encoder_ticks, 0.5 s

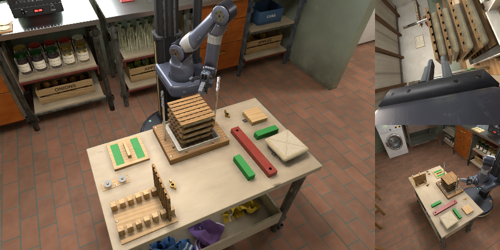R joints -31 47 137 -108 93 93, 395 -43 191, 76 -65 3, 2 -2 -100, 20. Torso joints 413. Base. Camera 1377 -574 1055, -65 30 -70, 41 91 1
1690,2581,3605,819,3102,3107,20,413,0,0,2048

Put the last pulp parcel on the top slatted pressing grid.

1659,2580,3608,851,3101,3111,20,413,0,0,2048
